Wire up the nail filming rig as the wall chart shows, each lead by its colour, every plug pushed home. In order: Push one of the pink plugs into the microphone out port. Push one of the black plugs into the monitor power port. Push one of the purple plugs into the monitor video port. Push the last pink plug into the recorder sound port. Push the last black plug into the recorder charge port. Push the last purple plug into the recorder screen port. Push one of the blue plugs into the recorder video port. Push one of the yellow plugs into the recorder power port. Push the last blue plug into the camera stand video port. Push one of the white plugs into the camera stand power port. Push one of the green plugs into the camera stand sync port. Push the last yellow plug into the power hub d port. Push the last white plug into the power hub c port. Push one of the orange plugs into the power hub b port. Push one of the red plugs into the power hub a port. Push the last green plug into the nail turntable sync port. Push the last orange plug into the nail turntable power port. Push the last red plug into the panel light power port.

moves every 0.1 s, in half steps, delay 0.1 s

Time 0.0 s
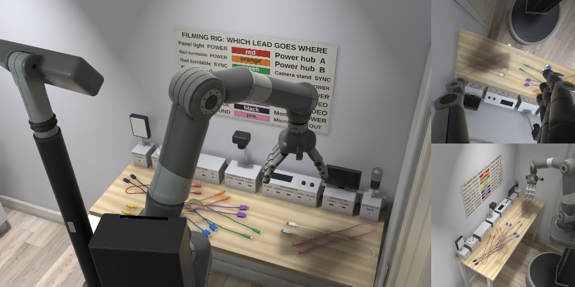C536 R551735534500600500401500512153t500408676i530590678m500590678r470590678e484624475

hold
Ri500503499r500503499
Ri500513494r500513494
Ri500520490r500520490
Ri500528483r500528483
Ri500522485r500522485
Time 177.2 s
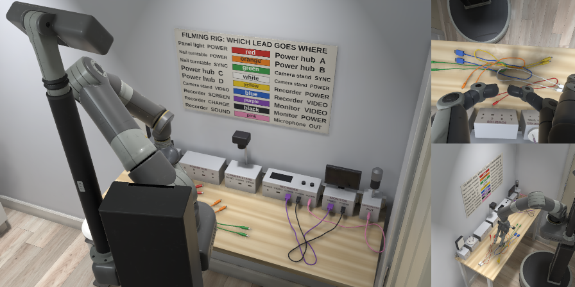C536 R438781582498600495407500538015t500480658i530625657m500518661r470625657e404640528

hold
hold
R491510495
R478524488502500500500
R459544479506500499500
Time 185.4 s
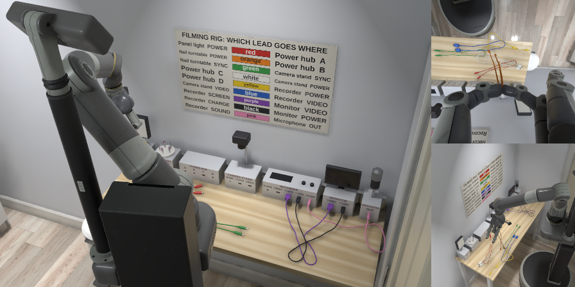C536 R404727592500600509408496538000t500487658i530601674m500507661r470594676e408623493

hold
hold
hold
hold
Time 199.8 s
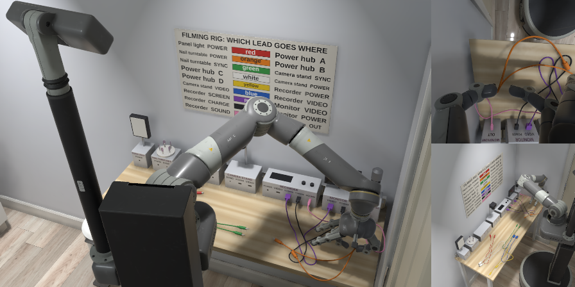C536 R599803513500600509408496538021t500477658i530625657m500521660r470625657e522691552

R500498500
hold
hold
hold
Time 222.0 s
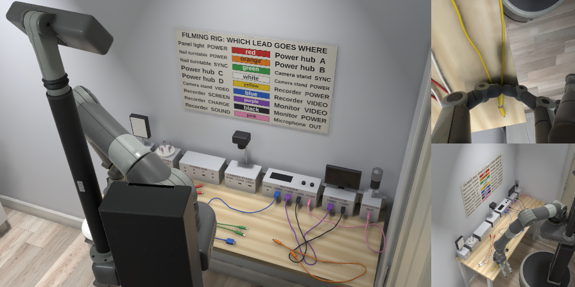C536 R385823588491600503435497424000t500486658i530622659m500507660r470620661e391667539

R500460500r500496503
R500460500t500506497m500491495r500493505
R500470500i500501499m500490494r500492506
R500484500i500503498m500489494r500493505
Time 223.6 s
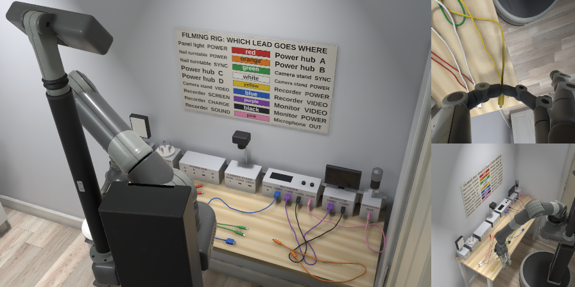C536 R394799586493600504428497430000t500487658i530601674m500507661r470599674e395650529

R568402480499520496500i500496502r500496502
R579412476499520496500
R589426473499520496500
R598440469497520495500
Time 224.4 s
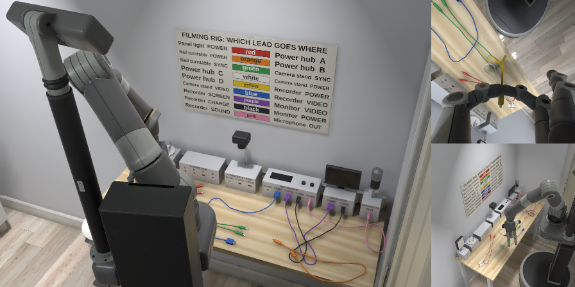C536 R433769572498600505410500456000t500487658i530597676m500507661r470595676e414624511

R624482458497520495500
R623488460497522493500
R623492462497522493500
R625500467497520495500
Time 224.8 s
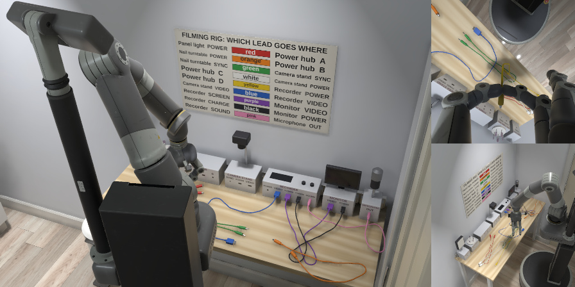C536 R460766562501600503405502470000t500487658i530597676m500507661r470595676e425619510

R626510473497520495500
R627520479497522493500e510532580
R622528484497522493500e490556606
R615536491497520495500e492576620
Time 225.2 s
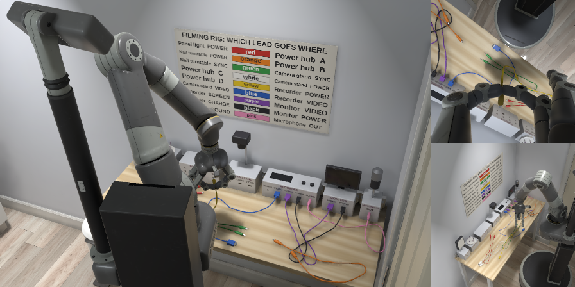C536 R487769556503600501401503486000t500487658i530597676m500507661r470595676e432621521

R608540496499518496500e517576612
R602546506499518496500e546566596
R595552517499520496500e564564587
R580562533499520496500e561570578
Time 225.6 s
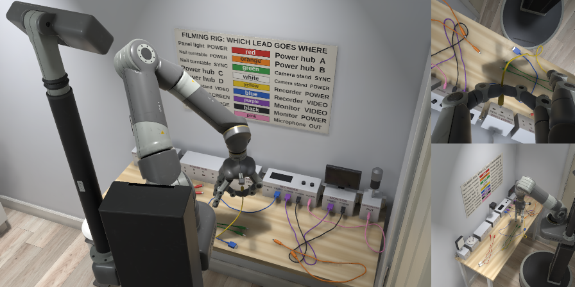C536 R511778556505600498400505500000t500487658i530597676m500507661r470595676e437637546

R564570546499520496500e550578570
R547576562498520498500
R533580576498520498500
R524580581499518496500
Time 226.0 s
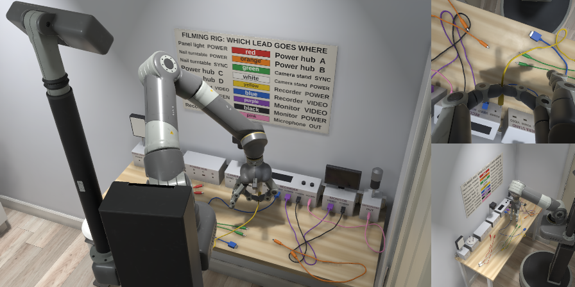C536 R524795567506600494402507516000t500487658i530597676m500507661r470595676e449654562

R518574578501514496500
R514562569502510498500
R511548558502508498500
R509534544500506498500
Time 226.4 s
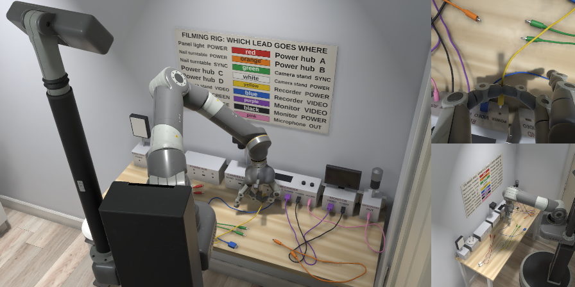C536 R529811584507599492404508527000t500487658i530597676m500507661r470595676e454675573

R505522531
R505512521
R504506511502500500500
R501502504
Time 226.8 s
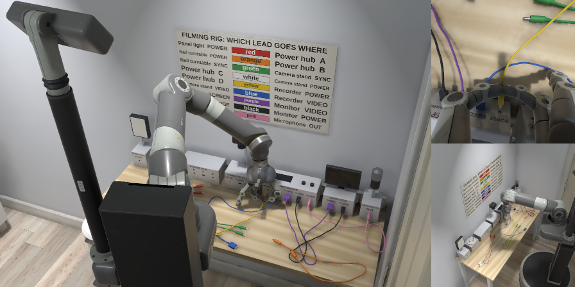C536 R530815589507599492404509528000t500487658i530597676m500507661r470595676e455680574

R502500502
R500500502
hold
hold
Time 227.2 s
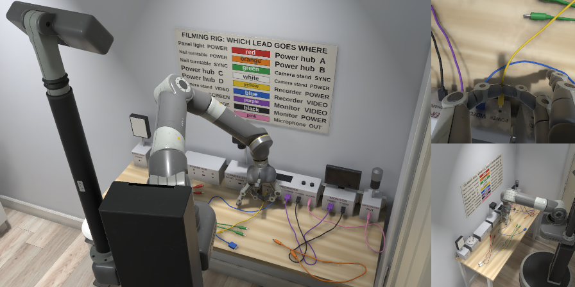C536 R530815590507599492404508528000t500487658i530597676m500507661r470595676e456680574

R501500506
R504500513
R504500513
R503502509
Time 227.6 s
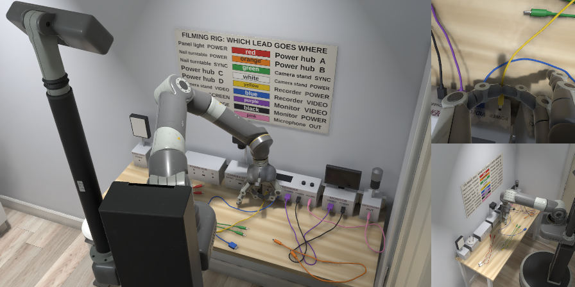C536 R531815592507599492404508528000t500487658i530597676m500507661r470595676e456681574

R503504507
R503504507
R503504509
R501504506
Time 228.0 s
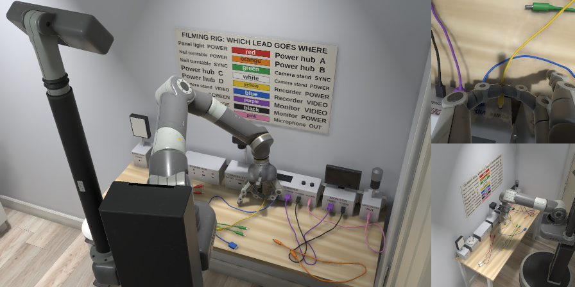C536 R532816593507599492404509528000t500487658i530597676m500507661r470595676e457682574

R501498508
R498494510
R498490514
R500486516
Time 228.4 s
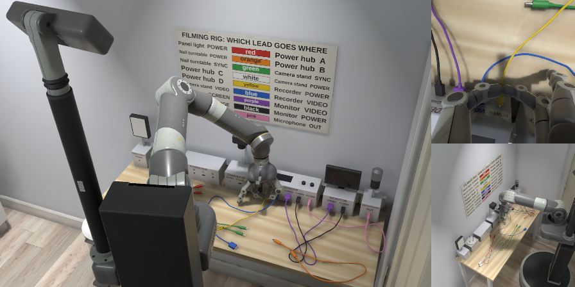C536 R531816594506599492404508528000t500487658i530597676m500507661r470595676e457682574

R501490518
R505494521502500498500
R507494523
R507494523
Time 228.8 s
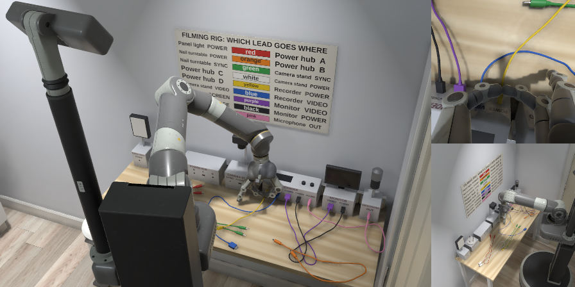C536 R531815595507599492405509529000t500486659i530597676m500507661r470595676e456682574

R505496519
hold
hold
R502496510t500509494i500502499m500487491r500503498
R499496504t500503496i500513493m500496495r500506497
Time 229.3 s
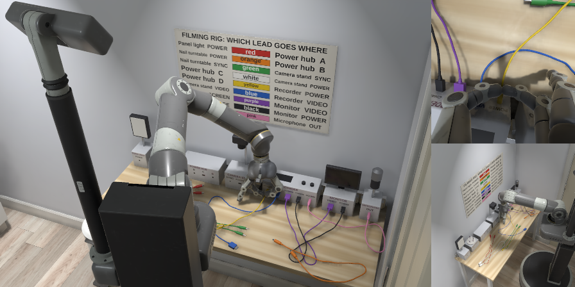C536 R532815595507599492404508528000t500486659i530597676m500507661r470594677e457682574

R498496502t500496498i500521487m500507498r500518490
Rt500494499i500519487m500511500r500526484
R500494502t500493500i500513490m500512501r500524483
R498492498t500494500i500510491m500507501r500516487
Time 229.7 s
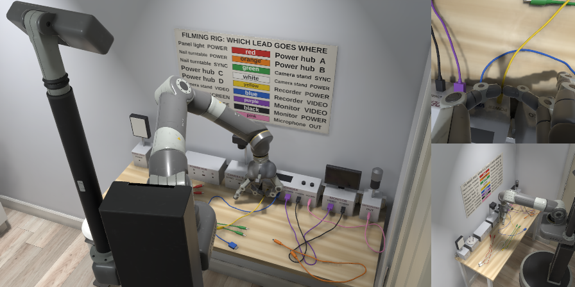C536 R531815596507600493404509528005t500483658i530614665m500512659r470611668e456682574

R496484489500502500500i500507494r500506495
R491476480500504500500t500499500
R480468471500514500500t500501500r500502498
R469466465502528502500
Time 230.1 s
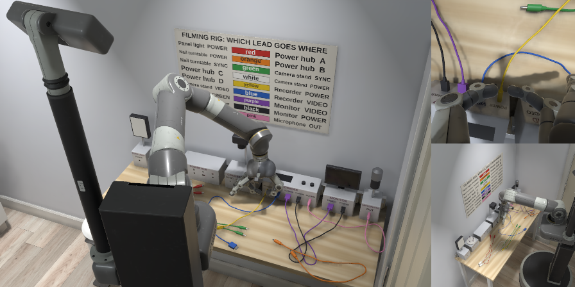C536 R530811593507600493405509530017t500478657i530624657m500518660r470625657e454678573

R460472459504544503500
R452480456504556501500
R444488455504564501500
R440496454506570501500
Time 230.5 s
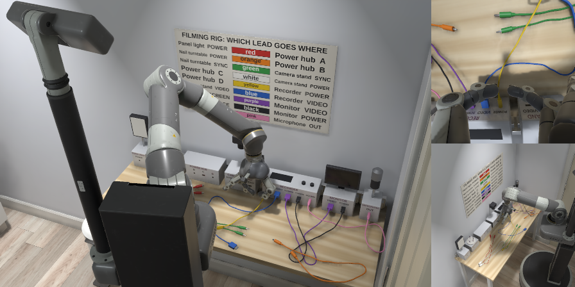C536 R521805585504600494419507558016t500479658i530625657m500518660r470625657e448669570

R442500455506572501500
R442500455506570499500
R440500454504570499500e461476480
R440500454505570497500
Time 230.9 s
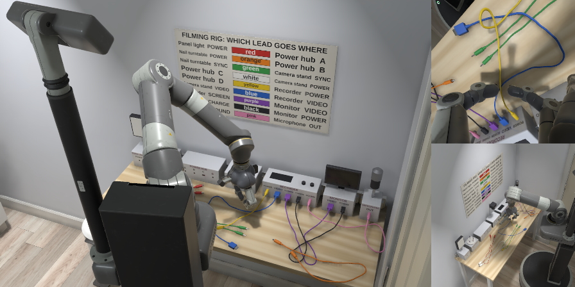C536 R507804574503600498468502595016t500479658i530625657m500518660r470625657e439661564

R440502456505570497500
R440504454503570496500
R440514454503570496500
R442522457503568494500e470496487
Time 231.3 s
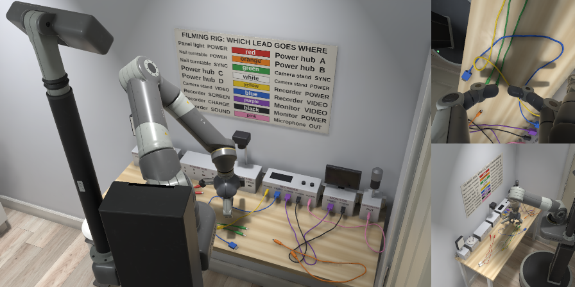C536 R495805565505600500516500599016t500479658i530625657m500518660r470625657e433656560

R449530462501560494500e472508496
R459532467499550496500e482512501
R471524477498534498500e491512503
R482514487500520500500e496506501
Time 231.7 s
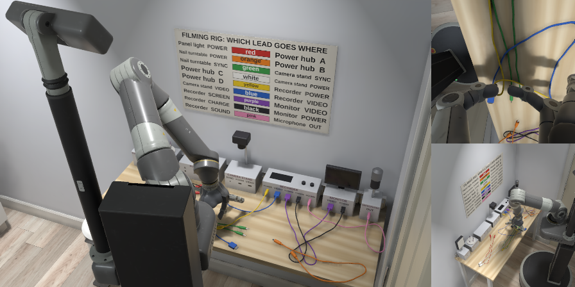C536 R483811557509600497559497580016t500479658i530625657m500518660r470625657e428657559

R491508495500510500500
hold
hold
R500500500
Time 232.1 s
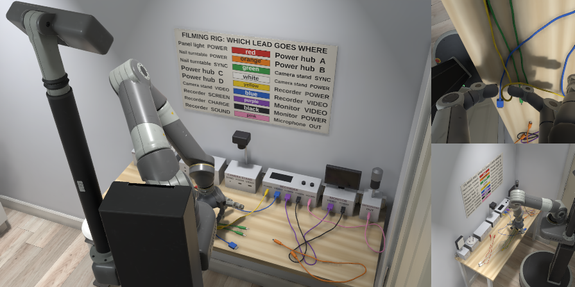C536 R481813555509600496567497574016t500479658i530625657m500518660r470625657e427658559

hold
hold
R510500487
R522500475
R537500459502498500500
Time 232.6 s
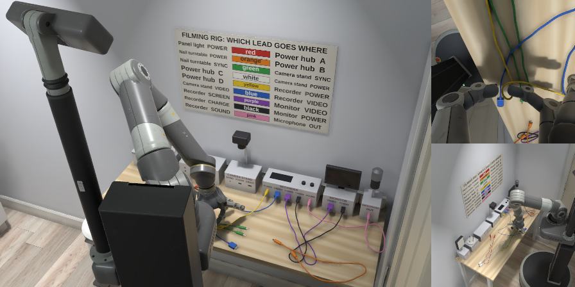C536 R482813553509600496567497574016t500479658i530625657m500518660r470625657e427658559

R546504450500496500500e511536522
R541522458e510554530
R531538470500498500500e511566534
R519544483e508562530
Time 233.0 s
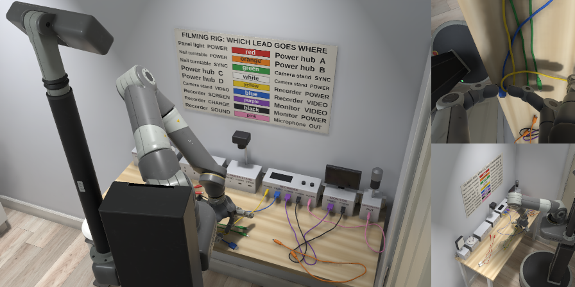C536 R491817544509600497565497576016t500479658i530625657m500518660r470625657e430666564

R509540491e503550521
R505528495
R502516498t500504500m500496500
R500508500t500505500m500495500
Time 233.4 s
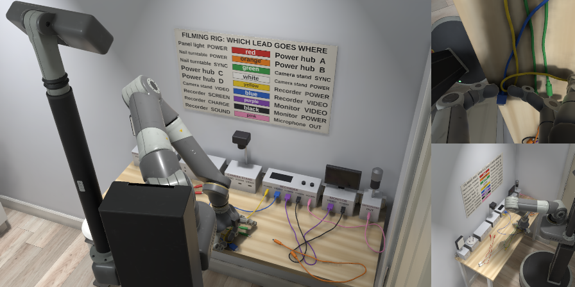C536 R493824542509600497565497576016t500480658i530625657m500518660r470625657e431677569

hold
R498502498t500504500m500500501
Rt500503500m500501500
Rt500503500
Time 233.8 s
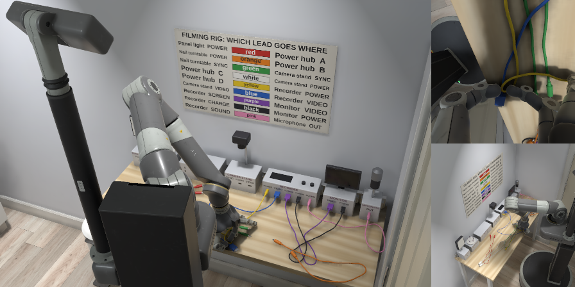C536 R493824542509600497565496576009t500484658i530625657m500517660r470625657e431678569

Rt500504500
Rt500504500
Rt500504500m500500501
Rt500504500
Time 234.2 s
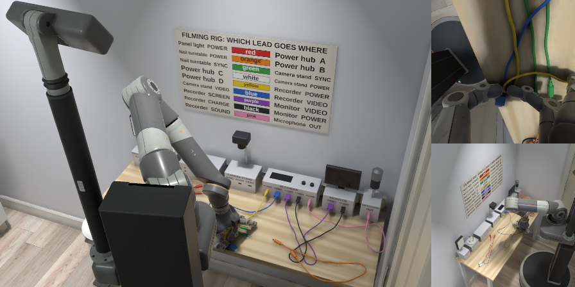C536 R493824542509600497565496576007t500487658i530625657m500518659r470625657e431678569

Rt500504500
Rt500504500
hold
Rt500504499
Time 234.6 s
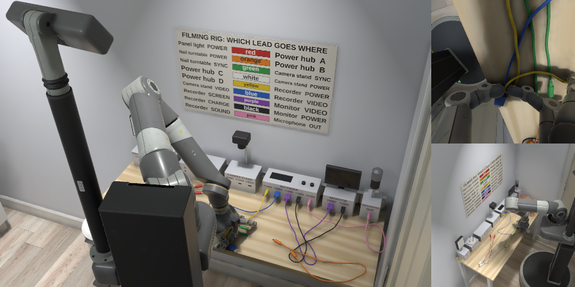C536 R493824542509600497565496576004t500491658i530625657m500518660r470625657e431678569

Rt500504499
Rt500501499i500499501m500497499r500499501
Rt500503497i500495505m500491496r500494505
Rt500506495i500493506m500486493r500493506
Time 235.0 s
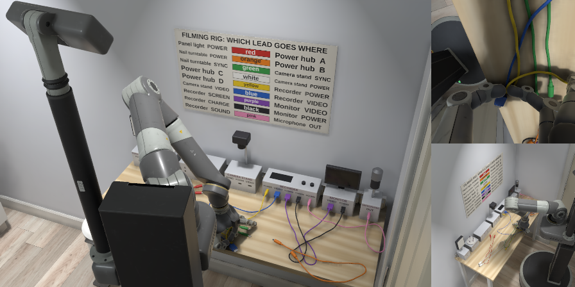C536 R493824542509600497565496576002t500493658i530624657m500517660r470625657e431678569

Rt500507495i500493506m500486493r500493506
R500496498i500492506r500492506
R500488498t500507496i500492506r500492506
R500478500i500492506r500492506
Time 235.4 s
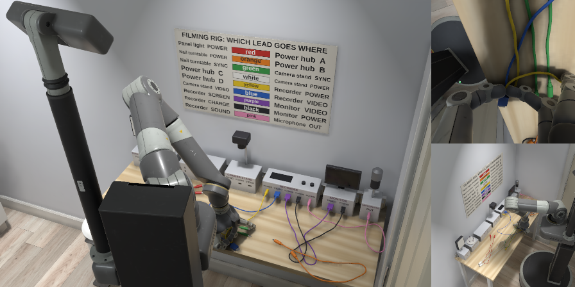C536 R493823542509600497565497576000t500493657i530615665m500514658r470614666e431677569

R500470502i500492505r500492505e498468488
R500462500i500492505r500492505e497460483
R500458500i500492505r500493504e501454482
R500470500i500492505r500493504
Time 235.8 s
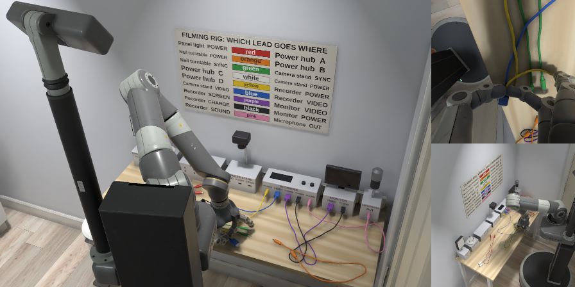C536 R493817542509600497565496576000t500493657i530606671m500514658r470606671e431671567

R500484500i500493504r500494503
R500494500i500496502r500495502
Rr500496502
Ri500499500r500496502
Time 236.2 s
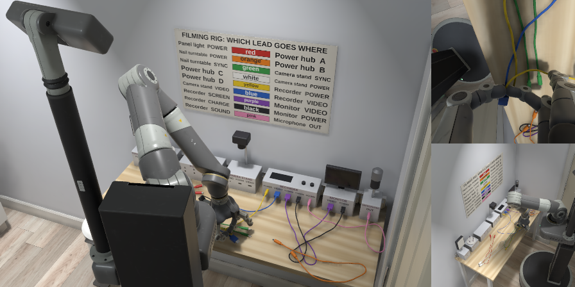C536 R493813542509600497565496576000t500493657i530599675m500514658r470599675e431665565

Ri500498500r500496502
R500502500i500498501r500497501
R500510500i500497501
R502520500
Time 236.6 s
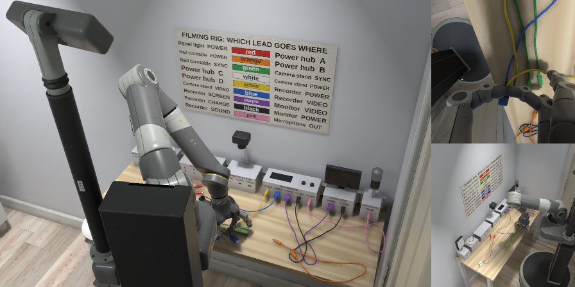C536 R493814542509600497565497576000t500493657i530597675m500514658r470594677e431666565

R502532500
R502540500e497548518
R502536500e498546514
R502526500r500501500e500530510
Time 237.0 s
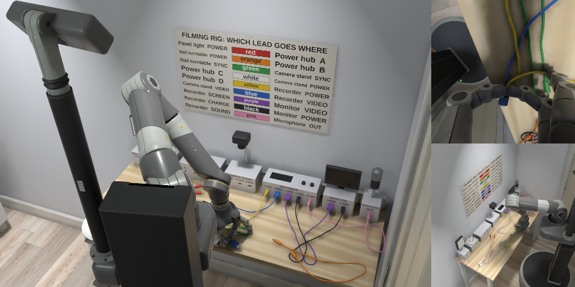C536 R493821542509600498565496576000t500493657i530597675m500514658r470594676e431675568

Rt500499498i500506498m500495497r500508496
R502514500t500485501i500511494m500507500r500517491
Rt500476501i500523486m500516501r500522486
Rt500475502i500521486m500517502r500520486
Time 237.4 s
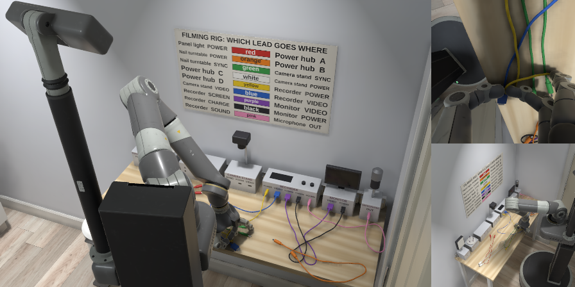C536 R493823542510599500565494576006t500487657i530604671m500517658r470605671e430677569

Rt500483501i500520485m500515501r500515488
Rt500492501i500509492m500506501r500509493
Rt500498500i500503497m500501500
hold
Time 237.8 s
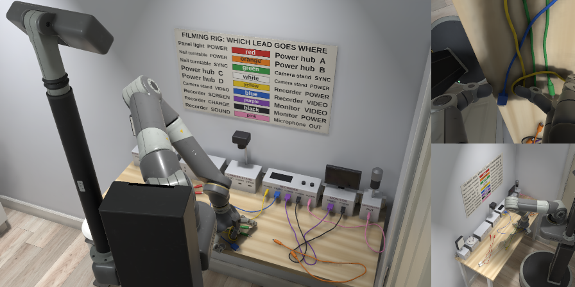C536 R494824542509600497565496576042t500467658i530625657m500532660r470624657e432677569

hold
R500498500m500499500
R500490500i500503497
R498480502
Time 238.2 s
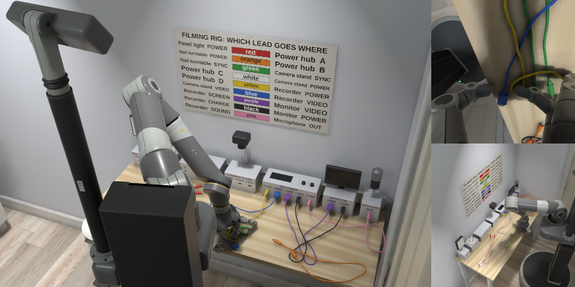C536 R494823542509600497565497576041t500467658i530622659m500531660r470624657e432677569

R491470507
R484464514e487452478
R465466531e477444468
R447472544e476438462
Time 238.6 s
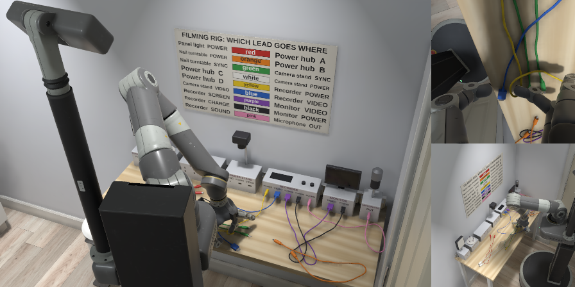C536 R489816546509600497565496576040t500467658i530622659m500531660r470624657e429666564

R451480541e485450467
R467486527
R481494515
R493498507t500505500i500503497m500496500
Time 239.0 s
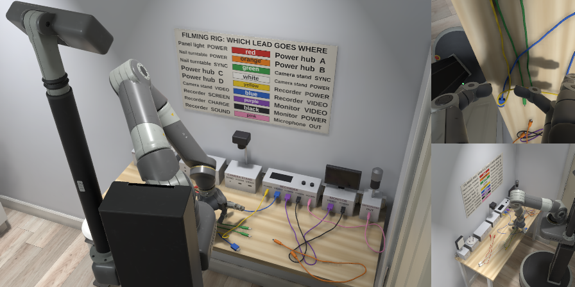C536 R481812552509600497565496576040t500467658i530622659m500531660r470624657e427657559

Rt500512500m500488500
hold
R500500500t500500499i500502498m500499499
Rt500502498i500500499m500496497r500495504
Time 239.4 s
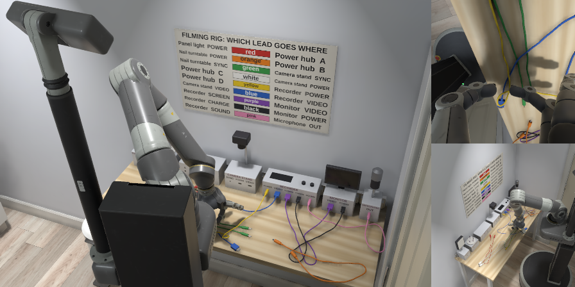C536 R481812553509600497565497576021t500477658i530621660m500521660r470624657e427657559

Rt500500499i500503497m500497500r500501500
Rt500502500m500497501r500501499
Rt500504501m500498502
Rt500503499i500504496m500497499r500500501
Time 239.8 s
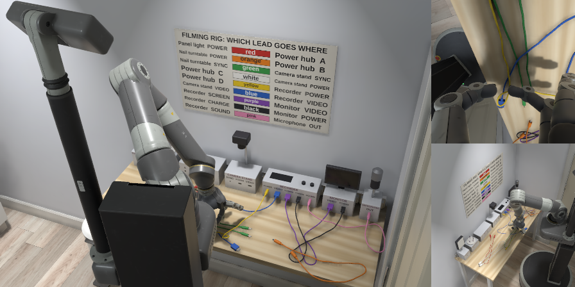C536 R481812553509600497565497576019t500477657i530620661m500519660r470624657e427657559

Rt500502500i500505496m500499500r500501500
Rt500502499i500504496m500496498r500499501
Rt500504498i500501499m500492496r500496504
Rt500501500i500504496m500499500r500500499
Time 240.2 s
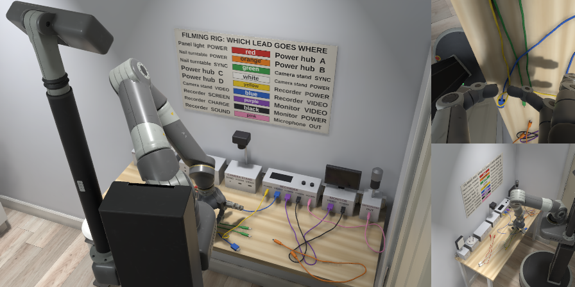C536 R481812553509600497565497576014t500479657i530620661m500516659r470624658e427657559

Rt500500501m500503502r500501499
Ri500505496r500504497
R498500502i500505496
R488508510500492500500i500505496r500503497
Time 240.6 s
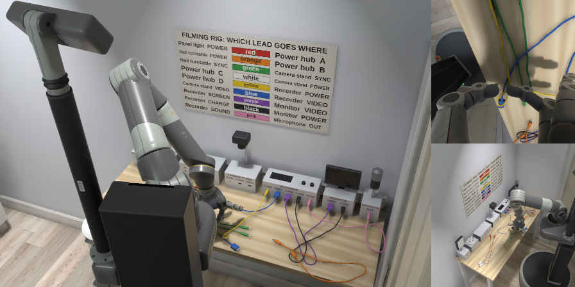C536 R481812553509600497565497576014t500480658i530622659m500517660r470624658e427657559

R475518520500484500500
R461528530500474500500e458528498
R452534535500468500500e448536494
R457536532500472500500e456538497
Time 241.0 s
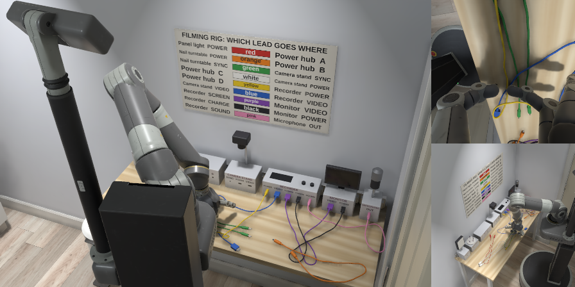C536 R473818559509600498550497587014t500480658i530625657m500517660r470625657e419663558

R470536524500480500500
R486528514502488500500
R497518504502496500500t500505500m500496500
R502508500m500495500
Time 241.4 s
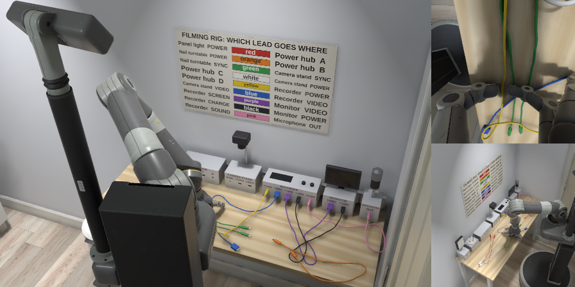C536 R469824562510600499541497591013t500481658i530625657m500517660r470625657e414669559

Rt500505500
Rt500504500m500495500
Rt500504500m500495500
hold
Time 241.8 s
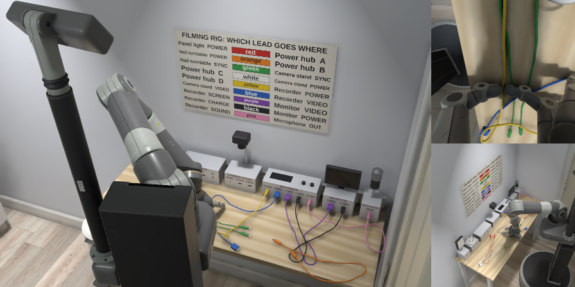C536 R469824563510600500541496591004t500486658i530625657m500512660r470625657e415669559

Rt500504500m500495500
Rt500504500m500495500
Rt500504500m500495500
R498498500t500505500m500498500
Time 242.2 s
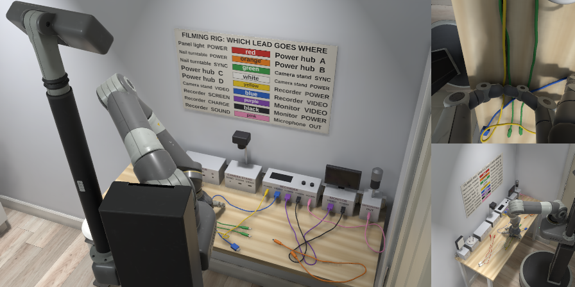C536 R469824563510600500541496591000t500489659i530625657m500509661r470625657e415669559

R496492499t500505499m500500499
R490486502t500501499m500498499
R479480505t500502497i500498502m500494497r500498502
R465476507t500504496i500493506m500491495r500493506e491464476
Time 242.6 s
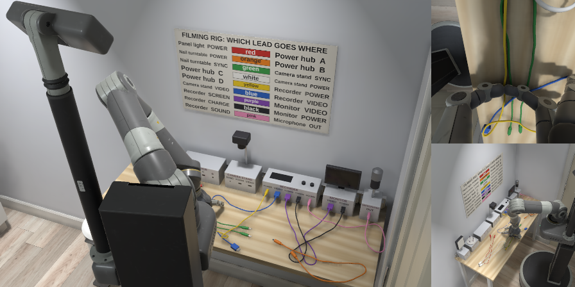C536 R467821563509600500541496591000t500490659i530625657m500510661r470625657e415665557

R452476509e488462472
R442484509i500492506m500492496r500492506e488468474
R437492513i500492506r500492506e488476476
R437504515i500492506r500492506e485490481
